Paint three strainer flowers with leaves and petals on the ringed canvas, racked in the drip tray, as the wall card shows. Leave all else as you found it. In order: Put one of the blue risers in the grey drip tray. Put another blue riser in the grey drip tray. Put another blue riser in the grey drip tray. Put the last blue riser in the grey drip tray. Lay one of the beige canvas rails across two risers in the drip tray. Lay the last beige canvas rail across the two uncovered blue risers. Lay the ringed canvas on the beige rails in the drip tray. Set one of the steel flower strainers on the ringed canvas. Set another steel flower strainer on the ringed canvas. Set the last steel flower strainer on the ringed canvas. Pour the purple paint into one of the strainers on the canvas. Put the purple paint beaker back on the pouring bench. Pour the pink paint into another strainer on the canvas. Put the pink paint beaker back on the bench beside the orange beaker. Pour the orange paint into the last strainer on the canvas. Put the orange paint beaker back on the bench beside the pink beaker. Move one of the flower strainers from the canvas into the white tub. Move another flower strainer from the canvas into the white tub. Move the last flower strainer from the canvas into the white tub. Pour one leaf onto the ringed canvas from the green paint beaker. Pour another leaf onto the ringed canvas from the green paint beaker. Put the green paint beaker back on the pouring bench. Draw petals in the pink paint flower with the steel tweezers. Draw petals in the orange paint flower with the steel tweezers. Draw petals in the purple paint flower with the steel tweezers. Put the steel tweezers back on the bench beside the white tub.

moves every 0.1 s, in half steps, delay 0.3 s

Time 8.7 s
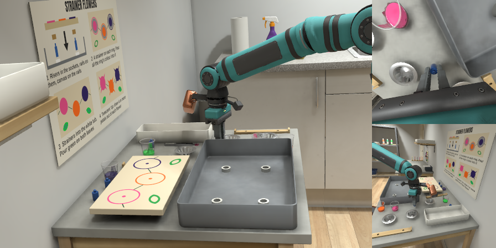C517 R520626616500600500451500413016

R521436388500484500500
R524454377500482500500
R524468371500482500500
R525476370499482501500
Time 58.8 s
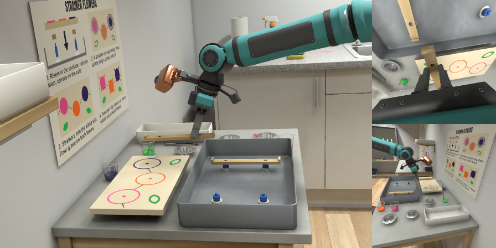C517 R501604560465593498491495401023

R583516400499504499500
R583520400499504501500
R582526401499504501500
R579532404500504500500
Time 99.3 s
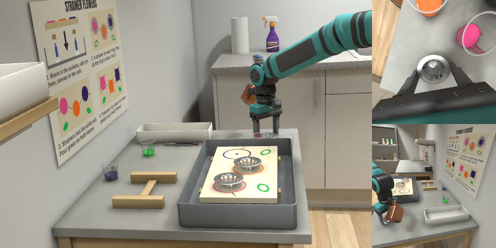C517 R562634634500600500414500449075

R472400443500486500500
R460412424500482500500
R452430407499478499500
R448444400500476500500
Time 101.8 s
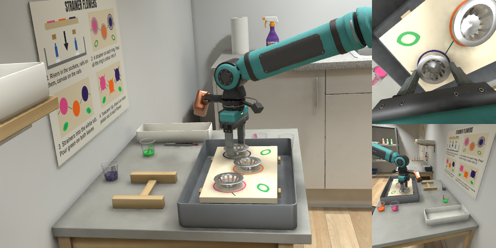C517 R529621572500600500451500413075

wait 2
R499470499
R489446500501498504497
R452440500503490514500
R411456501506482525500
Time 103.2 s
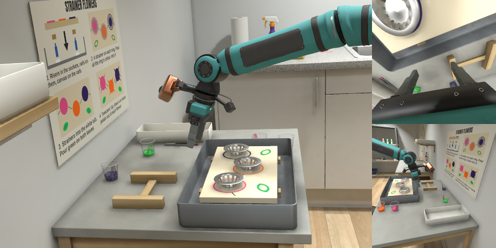C517 R491613573464593502475492404081

R356502500507474544500
R356502500507474544495
R357502499507474544500
R359502500506474542500
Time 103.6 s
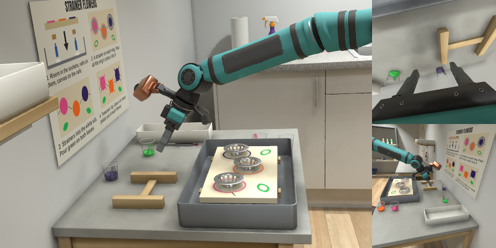C517 R466614573443582498492492401077

R366504499507474541500
R377506499506476540500
R409520497504482530500
R445530499501490518500
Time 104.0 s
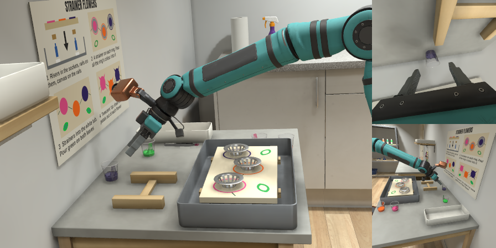C517 R441615573426566490510496401072

R476526499
hold
hold
hold
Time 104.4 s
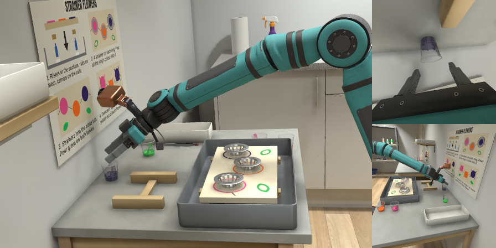C517 R429619573419557485518500402072

hold
R501498499501500501500
hold
hold
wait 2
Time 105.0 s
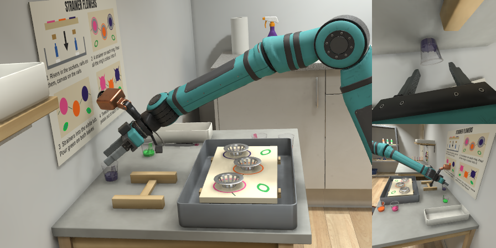C517 R428620573418556485518500402072

hold
R501512499
R503526500
R503542500
R504546499
R504542499
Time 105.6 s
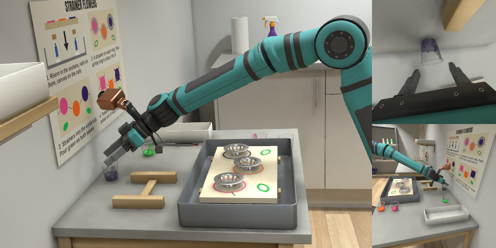C517 R428621573418556485518500402072

R504534499
R501520499
R501508499499502499500
hold
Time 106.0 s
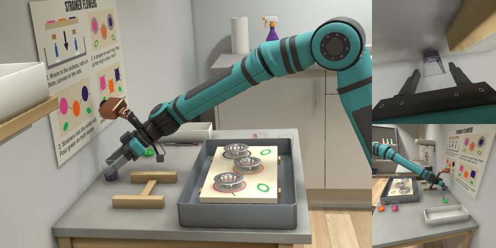C517 R429629574418556485518500402072

R503496497500500500497
hold
R501498499500500500497
hold
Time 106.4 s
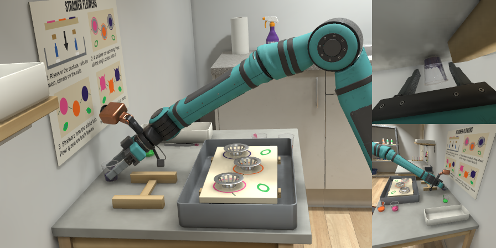C517 R429631574419556486517500401072

R501498499500500500497
hold
R503496497500500500497
hold
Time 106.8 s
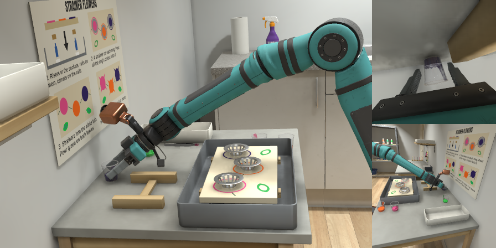C517 R429631574419556485517500402063

R501496499500500500497
hold
R501496499500500500497
hold
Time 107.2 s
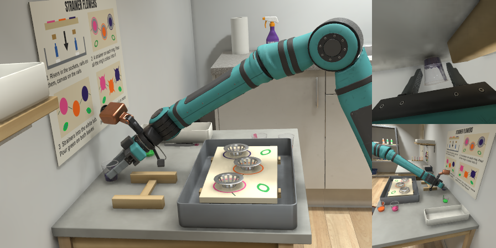C517 R429631574419556485517500402057

R501496499501500501497
hold
R501498499500500500497
hold
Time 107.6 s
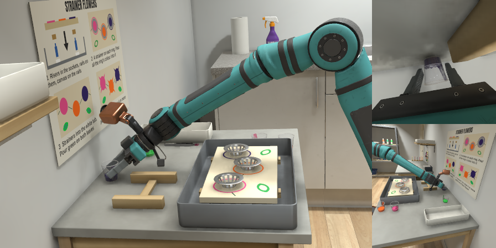C517 R429631574419556485517500402051

R501498499500500500497
hold
hold
R501496499500500500497
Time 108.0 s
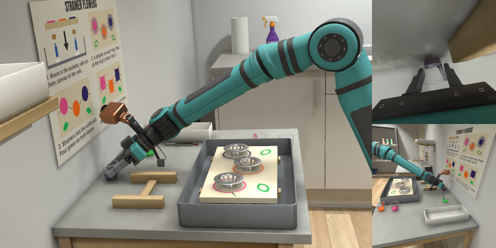C517 R429631574419556485517500402047

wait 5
R501496496
hold
hold
hold
R504470499
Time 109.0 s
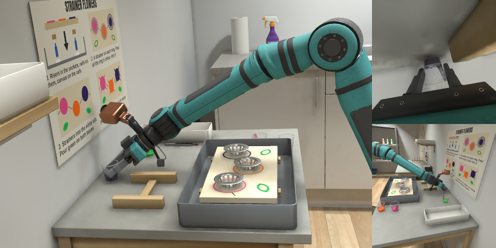C517 R429631574418556485517500402047

R510442499500498500500
R533414499501492496500
R558410499504486490500
R592426501506478483500
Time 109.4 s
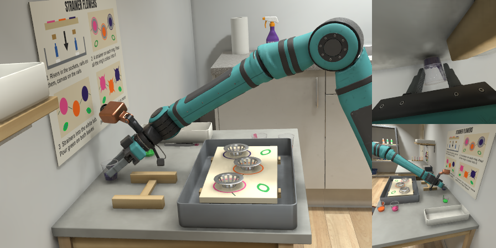C517 R429628573419556485518500402047

R617450501507472479500
R634472501508468475500
R640482501508468475500
R640482501511468475500
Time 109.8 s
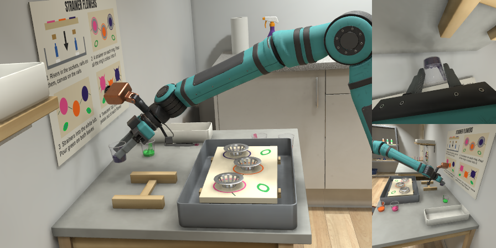C517 R442615574425563478529501404047

R641482503511466475500
R641482503514466475500
R640482504514466475500
R640482504516466476500
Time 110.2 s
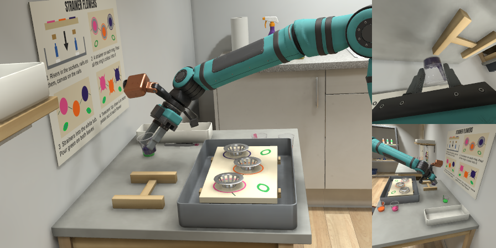C517 R466612574440574470546501411047

R641482506517466477500
R641482506517466477500
R641482506518466479500
R640480507520466480500
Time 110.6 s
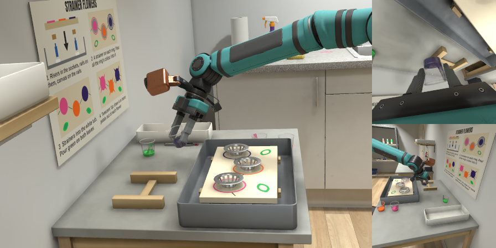C517 R490609575458584467563501423047

R639480508520466480500
R634482507520468483500
R624490508518470484500
R593508506514478489500
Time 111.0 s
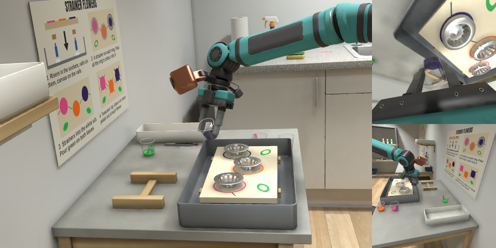C517 R514606577474592470577501437047

R558524501508486492500
R525526500
hold
hold
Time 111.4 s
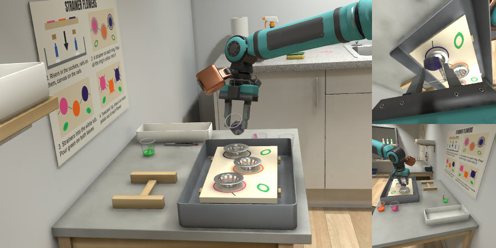C517 R532606578485596476586501448047

hold
R501498499
hold
hold
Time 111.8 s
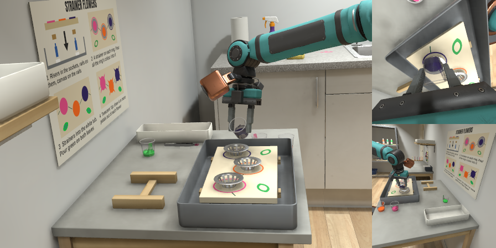C517 R533609578486596476586500449047

hold
hold
hold
hold
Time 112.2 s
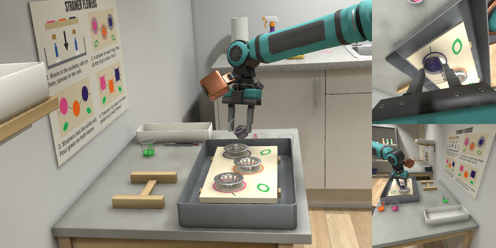C517 R533609578486596476586500449047

hold
hold
R501502499518498490500
R503506500535498479500
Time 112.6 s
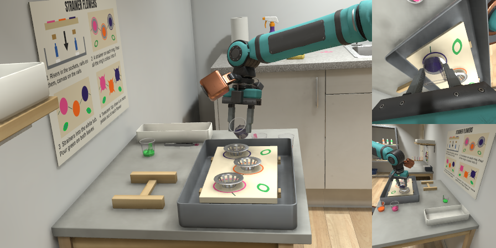C517 R533609578486596476586500449047

R503510500552500470500
R503510500557500469500
R503508500558500467500
R501504499557500469500
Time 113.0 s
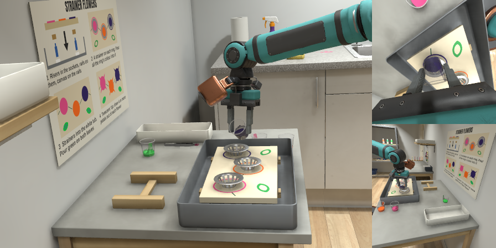C517 R533610578496600492586499450047

R500498497557500469500
R499492496557500469500
R499486493558500467500
R497478492557500466500
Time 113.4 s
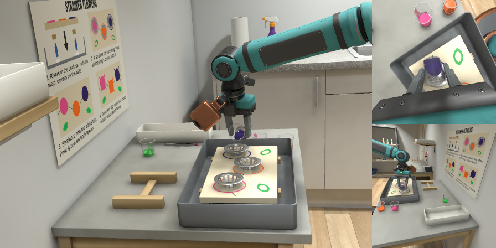C517 R533612579516595526586500449047

R496462490555500467500
R496446490552500470500
R496438490547500473500
R497440492538500479500
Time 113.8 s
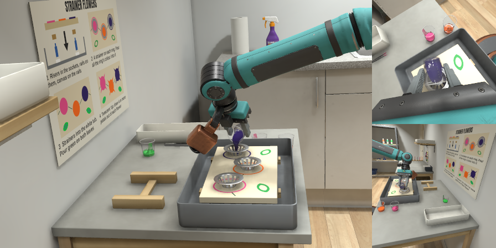C517 R532608577533576555586500449047

R497460494525500486500
hold
hold
hold
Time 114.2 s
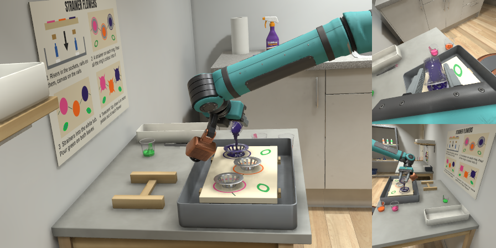C517 R531599576542556572586500449047

hold
hold
hold
hold
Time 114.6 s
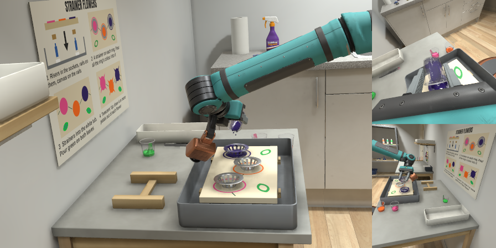C517 R531598576543554573586500449047

hold
hold
hold
hold
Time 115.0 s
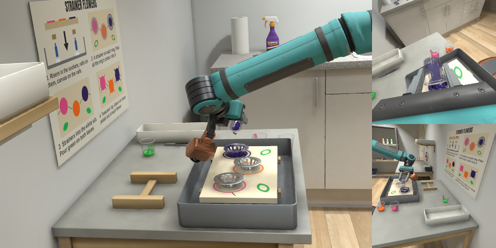C517 R531598576543554573586500449047

hold
hold
hold
hold
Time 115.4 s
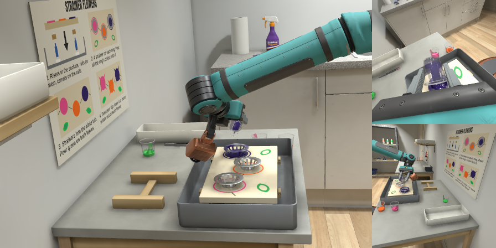C517 R531598576543554573586500449047

hold
hold
hold
hold
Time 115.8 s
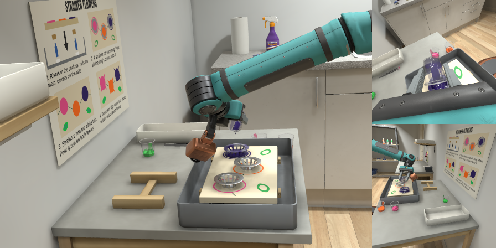C517 R531598576543554573586500449047

hold
hold
hold
hold
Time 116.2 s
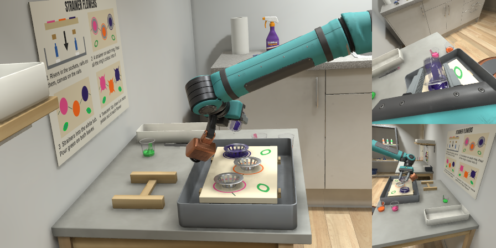C517 R531598576543554573586500449047

hold
hold
hold
hold
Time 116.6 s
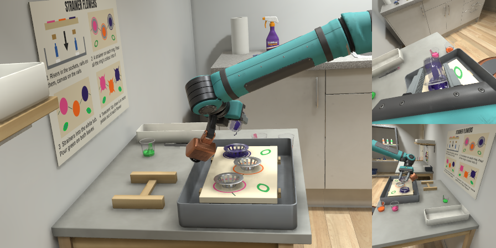C517 R531598576543554573586500449047

hold
hold
hold
hold
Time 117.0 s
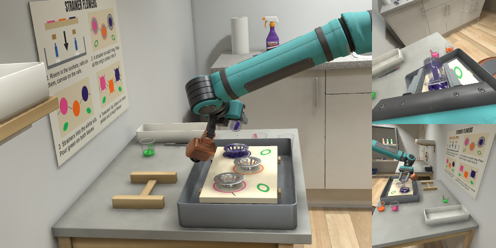C517 R531598576543554573586500449047

hold
R503498500
hold
hold
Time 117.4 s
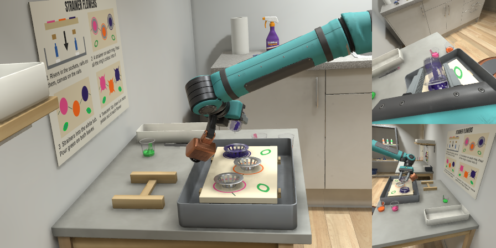C517 R531598576543554573586500449047

R503498500
hold
hold
hold
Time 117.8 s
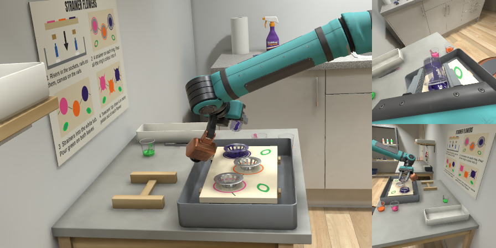C517 R531599576543554573586500449047

hold
hold
R504522501486500508500
R506544506469500517500
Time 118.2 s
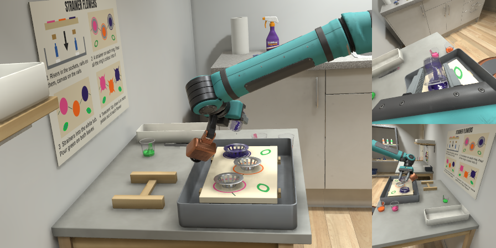C517 R531599576543554573586500449047

R508562508451500530500
R508562511438500537500
R507548510429500542500
R506528508425500544500
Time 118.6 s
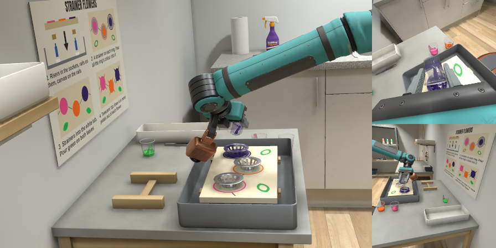C517 R532605577538567564586500449047

R504508504424500545500
R503496503424500545500
R501486499424500545500
R497476497428500544500
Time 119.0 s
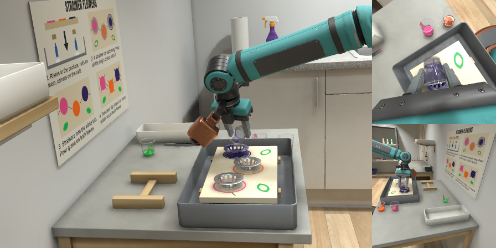C517 R533612579517595527586499449047

R484456496441504537500
R465442493455508528500
R428458490467518521500
R397490487475524517500
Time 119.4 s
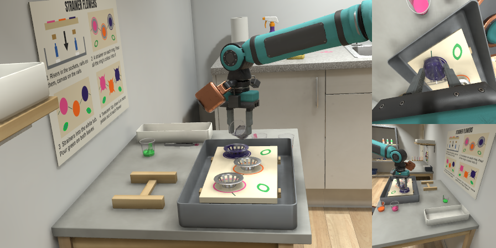C517 R532608579491598485586500449047

R373516489479530516500
R366524487480532517500
R363524487482534518500
R363526487482534518500
